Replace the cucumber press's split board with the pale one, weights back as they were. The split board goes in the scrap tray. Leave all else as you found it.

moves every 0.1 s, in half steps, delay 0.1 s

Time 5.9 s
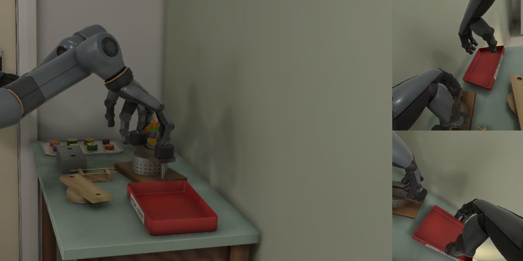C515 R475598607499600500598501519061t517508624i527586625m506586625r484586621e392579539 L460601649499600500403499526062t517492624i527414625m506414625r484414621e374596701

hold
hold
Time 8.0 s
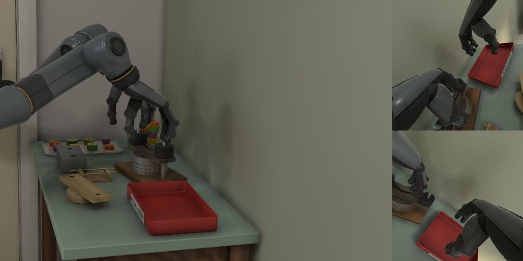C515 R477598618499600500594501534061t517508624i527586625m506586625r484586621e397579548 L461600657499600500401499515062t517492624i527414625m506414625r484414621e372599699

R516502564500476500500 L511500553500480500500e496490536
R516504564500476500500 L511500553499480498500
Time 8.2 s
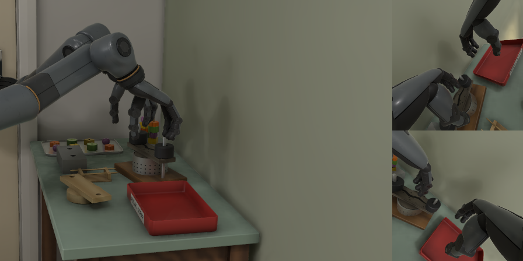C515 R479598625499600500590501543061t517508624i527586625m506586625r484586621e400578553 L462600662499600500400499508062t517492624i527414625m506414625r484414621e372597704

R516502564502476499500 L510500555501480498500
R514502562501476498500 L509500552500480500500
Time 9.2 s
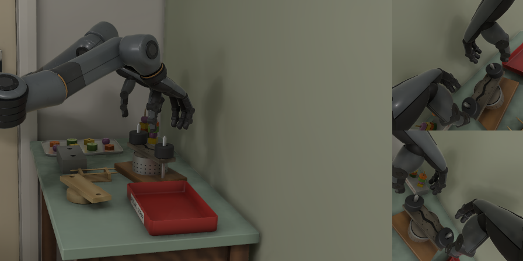C515 R485599651500600500571500570061t517508624i527586625m506586625r484586621e406573573 L466601682500600499402500482062t517492624i527414625m506414625r484414621e370597708

hold
R501516498500498500500 L498516501
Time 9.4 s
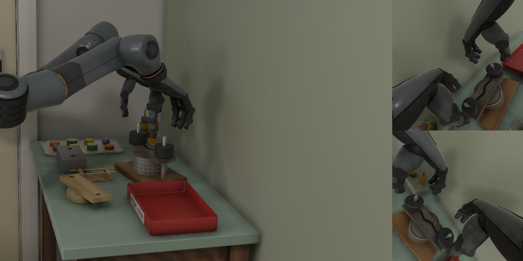C515 R485600651500600500572500570061t517508624i527586625m506586625r484586621e406573573 L466601682500600499402500483062t517492624i527414625m506414625r484414621e370597708

R501536496 L495536503
R501552496 L497554503
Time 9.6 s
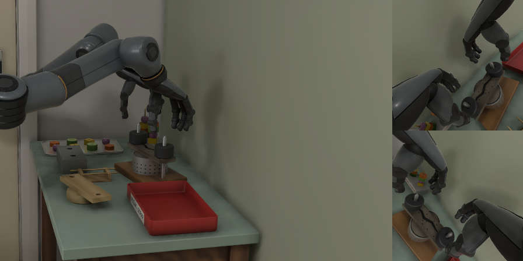C515 R485603650500600500571500571061t517508624i527586625m506586625r484586621e405575573 L465604682500600500402500483062t517492624i527414625m506414625r484414621e369599709

R501558496 L499560502502500499500
R501548498 L498550501
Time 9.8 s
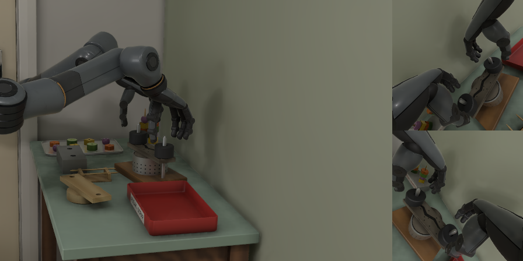C515 R486610650500600500571500571061t517508624i527586625m506586625r484586621e404578572 L465611683500600500402500483062t517492624i527414625m506414625r484414621e366602709

R501532498 L498532499500500500500
L498516499
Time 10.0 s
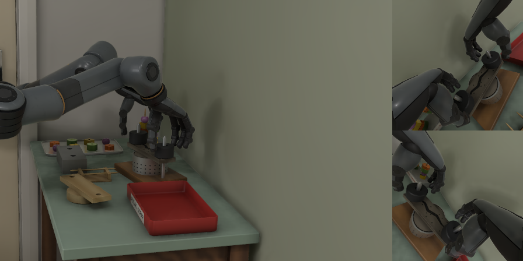C515 R486613650500600500571500571061t517508624i527586625m506586625r484586621e404579572 L465615683500600500402500483062t517492624i527414625m506414625r484414621e365603709

R498504499
L500500500
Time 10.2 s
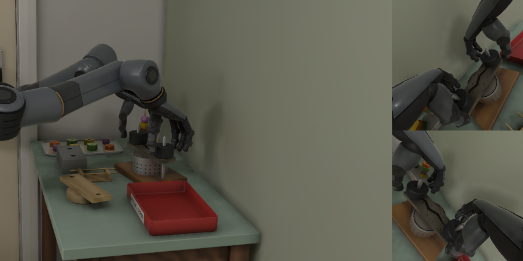C515 R486614650500600500571500571061t517508624i527586625m506586625r484586621e404580572 L465615683500600500402500483062t517492624i527414625m506414625r484414621e365604709

hold
Rt500502500i500498500m500497500r500497500 Lt500499500i500502500m500503500r500503500
Rt500507500i499492500m500492500r501492500 Lt500494500i499508500m500508500r501508500
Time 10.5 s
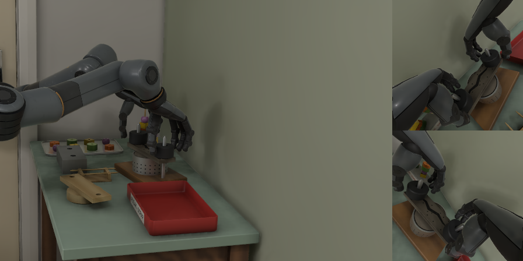C515 R486614650500600500571500571061t517508624i527585625m506585625r484585621e404580572 L465615683500600500402500483061t517492624i527414625m506414625r484414621e365604709

Rt500511500i499489500m500488500r501488500 Lt500490500i499511500m500512500r501512500
Rt500511500i499488500m500488500r501488500 Lt500490500i499512500m500512500r501512500
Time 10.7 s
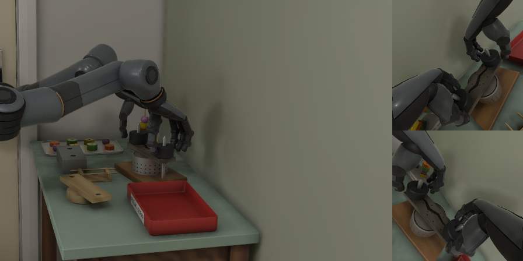C515 R486614650500600500571500571049t517514624i526579625m506579625r485579621e404580572 L465615683500600500402500483050t517487624i526421625m506421625r485421621e365604709

Rt500509500i499495500m500495500r500495500 Lt500491500i500505500m500505500r500505500
Rt500501499i500498499m500500499r500495500 Lt500499499m500500499r500505500
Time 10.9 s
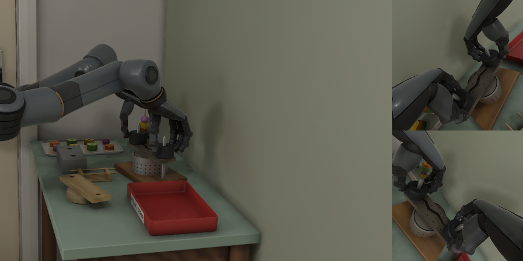C515 R486614650500600500571500571043t517515624i526576625m506574625r485573621e404580572 L465615683500600500402500483044t517486624i526424625m506426625r485427621e365604709

R500500500t501509498i500494499m500499499 Lt501491498i500505499m500501499
Rt501516497i499490498m500496499 Lt501484497i499510498m500504499
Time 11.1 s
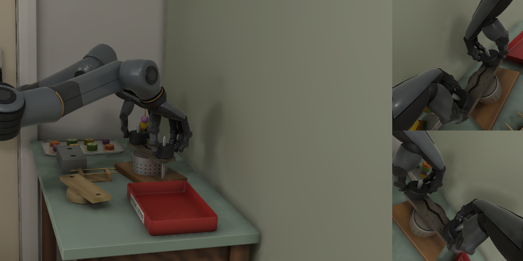C515 R486614650500600500571500570044t517516624i526576625m506575624r485571621e404580572 L465615683500600500402500483044t517485624i526424625m506425624r485429621e365604709

R500496500t502519497i499488498m500495499 L500496500t502481497i499511498m500505499
R500478500t502520497i499487498m500493499r500499500 L500480500t502480497i499514498m500508499r500501500
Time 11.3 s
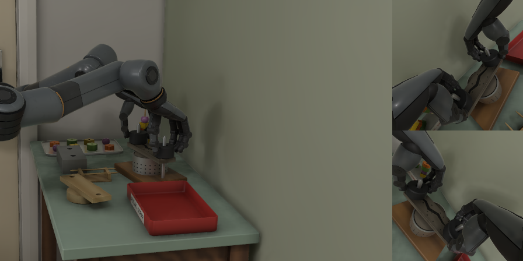C515 R486614650500600500571500570042t516517623i526576625m506574624r485570621e404580572 L465615683500600500402500483043t516484623i526424625m506425624r485430621e365604709

R500454500i499486498r500498500 L500458500r500503500
R500432500t502520496 L498436499i499514497
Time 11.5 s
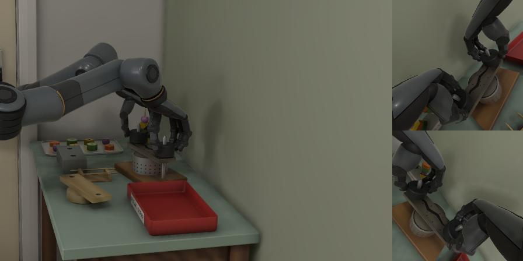C515 R486610650500600500571500571041t516517624i526576625m506574625r485569621e404578572 L466612683500600500402500483042t516484624i526425625m506426625r485431621e366602709

R496420499500502500500e509464498 L496424499t502480496
R483420495500508500500e508468488 L497412503
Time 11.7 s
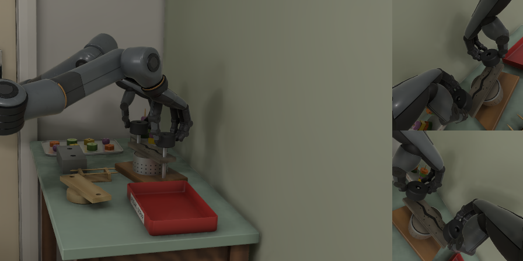C515 R486602650500600500571500570041t516517624i526576625m506574625r486568621e405575572 L465604683500600500402500483042t516484624i526425625m506426625r486433621e368599709

R467432493500516500500e501482475 L501404513
R447462488500526500500e494504463 L508404533
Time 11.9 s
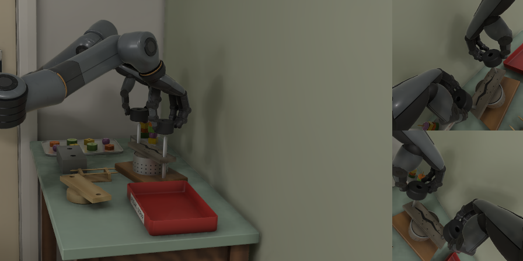C515 R483595649500600500575500566041t516517624i526576625m506574625r486568621e406572570 L466594684500600500402500483042t516484624i526425625m506426625r486433621e372595709

R431488485500534500500 L513410551
R426506484500536500500 L517416561
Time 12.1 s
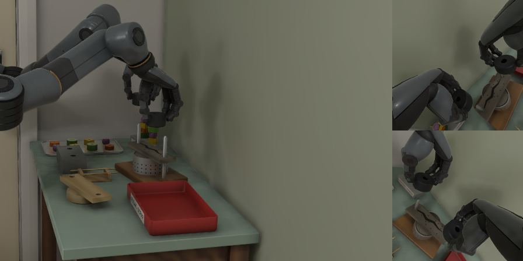C515 R476594647500600500583500556041t516517624i526576625m506574625r486568621e404575565 L467585689500600500402500483042t516484624i526425625m506426625r486433621e375589710

R426512484500538500500 L516424562
R426524482499538502500t504520496m500493498 L511442551
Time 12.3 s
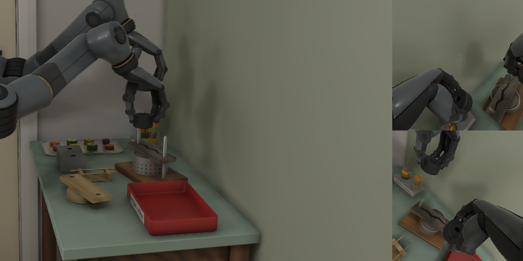C515 R468595646501600500590499543041t516517624i526576625m506574625r486568621e402578561 L469577696500600500402500483042t516484624i526425625m506426625r486433621e377583712

R428538484499536502500 L506460533
R436562485499532502500 L502480515t504479496m500507498
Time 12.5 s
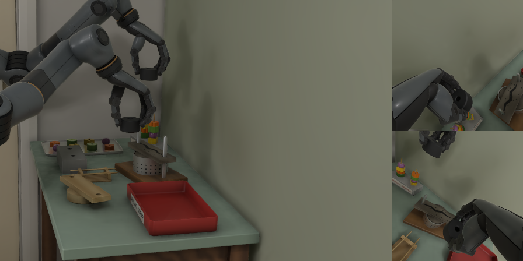C515 R460599644500600500595500530041t517517624i526576625m506574625r486568621e400582558 L470573700500600500402500483042t516484624i526425625m506426625r486433621e378580713

R445586487499528502500
R459602489499520502500e471546486 L499496498
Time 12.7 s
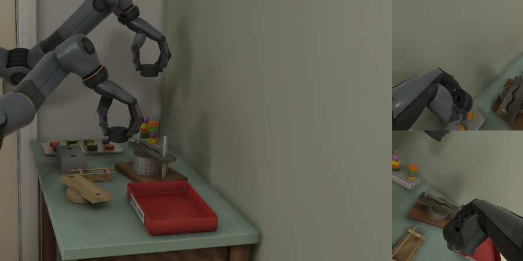C515 R454608642500600500598500520041t517517624i526576625m506574625r486568621e397588556 L471572701500600500402500483042t517484624i526425625m506427625r486433621e378579713

R475602493500512500500e472540488 L499496498
R486594498500506500500e477534494 L498496499
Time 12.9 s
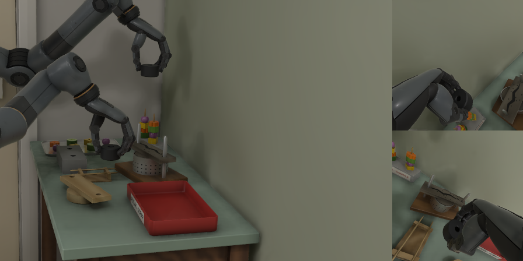C515 R452620642500600500599500515041t517517624i526576625m506574625r486568621e394592555 L471572701500600500402500483042t517484624i526425625m506427625r486433621e378579713

R494580500e482526497
R498554501e488518499
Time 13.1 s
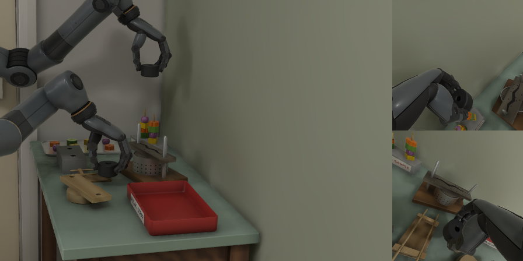C515 R451630642500600500599500514041t517517624i526576625m506574625r486568621e391595554 L471572701500600500402500483042t517484624i526425625m506427625r486433621e378579713

R498528501e494510500
R498510499e498504499
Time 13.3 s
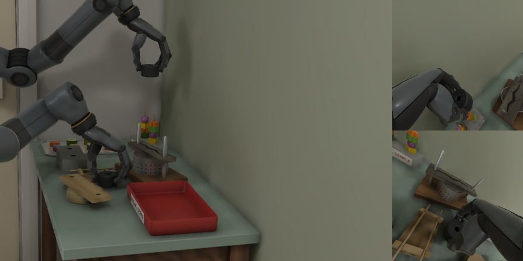C515 R451633642500600500599500514041t517517624i526576625m506574625r486568621e391597555 L471572701500600500402500483042t517484624i526425625m506427625r486433621e378579713

hold
hold
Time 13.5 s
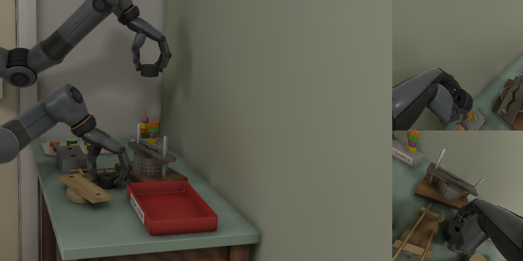C515 R451633642500600500599500514041t517517624i526576625m506574625r486568621e391597554 L470572701500600500402500483042t517484624i526425625m506427625r486433621e378579713

R498502499
R498504499t501515498i499490498m500495499
Rt500505500i500496500m500498500
R500502500t500499500i500501500m500501500r500501500
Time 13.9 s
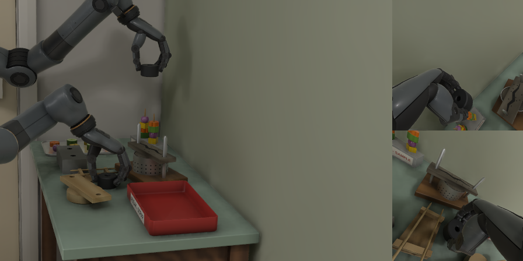C515 R451633642500600500599500514042t517516624i526576625m506574625r486568621e391597554 L470572701500600500402500483042t517484624i526425625m506427625r486433621e378579713

Rt500499500i500502500r500502500
R498500499t501499500i500502500m500502500r500503500 Lt502480496
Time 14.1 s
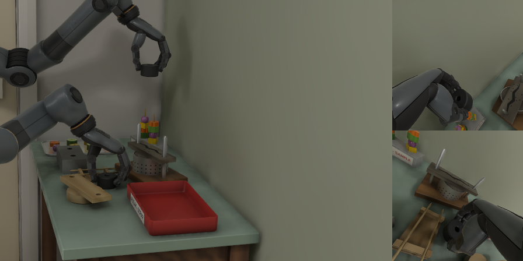C515 R451633642500600500599500514045t517514624i526577625m506575625r485569621e391597554 L471572701500600500402500483042t517484624i526425625m506427625r486433621e378579713

R498498499t501499500i500503500m500503500r500503500
R500494500t500495500i500505500m500507500r499507500
R500476500t500493500i501507500m500509500r499512500
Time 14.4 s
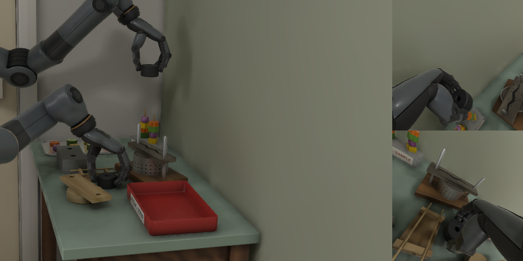C515 R451633642500600500599500514047t517514624i526579625m506577625r485571621e391597554 L471572701500600500402500483042t517484624i526425625m506427625r486433621e378579713

R498456499t500495500i500505500r499512500
R502430501t500498500
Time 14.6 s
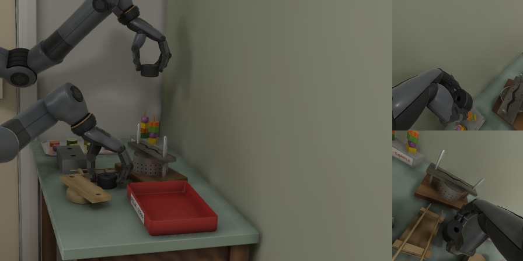C515 R451630642500600500599500514057t517509624i527584625m506583625r485579621e392595554 L471572701500600500402500483042t517484624i526425625m506427625r486433621e378579713

R505410505500498500500m500501500
R511400511498494499500e531458517
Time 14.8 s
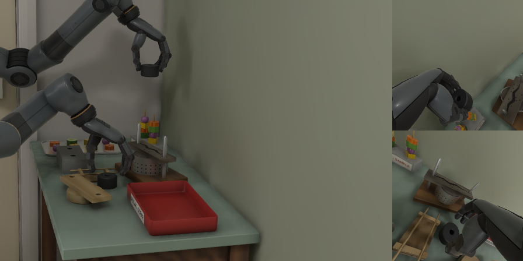C515 R451622642500600500599500514060t517508624i527585625m506585625r484584621e394592556 L471572701500600500402500483042t517484624i526425625m506427625r486433621e378579713

R517402521498490499500e533452524
R532414536500484500500e534452534
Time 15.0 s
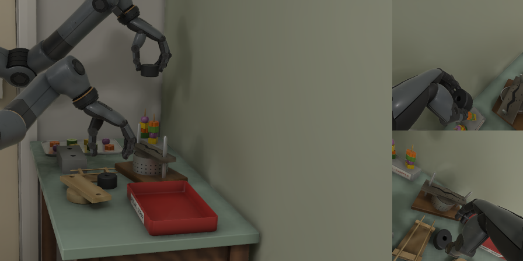C515 R453611644500600500599500517060t517508624i527585625m506585625r484584621e397587558 L471572701500600500402500483042t517484624i526425625m506427625r486433621e378579713

R546430552500476500500
R559452564500470500500
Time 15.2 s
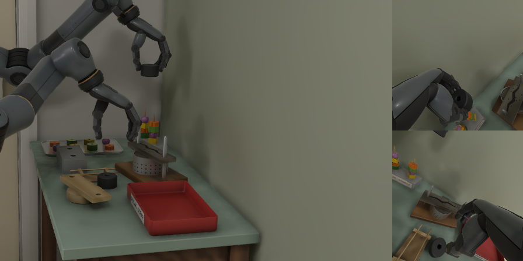C515 R457602648500600500597500524060t517508624i527585625m506585625r484584621e401582563 L470572701500600500402500483042t517484624i526425625m506427625r486433621e378579713

R565474572500466500500
R567498574501466498500
